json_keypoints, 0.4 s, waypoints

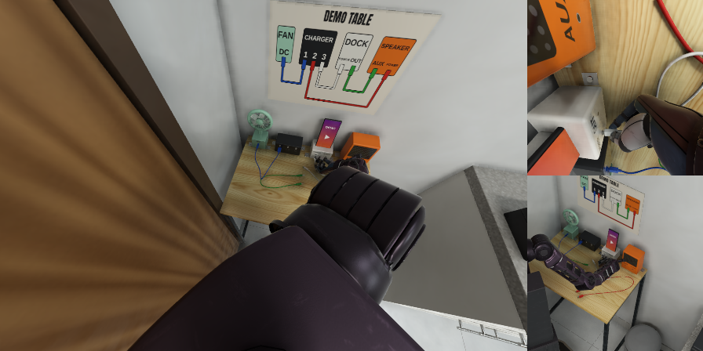R 282 -554 888, 99 -12 -9, -7 20 -98, 0, tips 7 38 102, 13 49 106, 6 38 53, -8 36 47, -18 35 43. Base. Head -42 60. Camera 96 -47 1560, 37 -33 -87, -67 -74 0
{"arm": {"points": [163.1, -539.5, 898.4, 282.4, -555.8, 897.3, 281.1, -551.8, 877.8], "thumb": [6.5, 38.0, 101.6], "index": [13.4, 48.8, 105.9], "middle": [5.7, 37.8, 52.7], "ring": [-8.4, 36.3, 47.3], "little": [-18.3, 35.4, 43.0]}, "base": [0.0, 0.0, 0.000], "head": [-0.741, 1.052]}

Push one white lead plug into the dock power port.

{"arm": {"points": [170.4, -543.9, 901.9, 289.6, -560.6, 902.0, 288.5, -556.7, 882.4], "thumb": [16.4, 63.9, 86.6], "index": [20.6, 14.8, 85.2], "middle": [5.7, 37.8, 52.6], "ring": [-8.5, 36.5, 47.2], "little": [-18.0, 35.4, 43.1]}, "base": [0.2, -0.1, 0.001], "head": [-0.739, 1.051]}
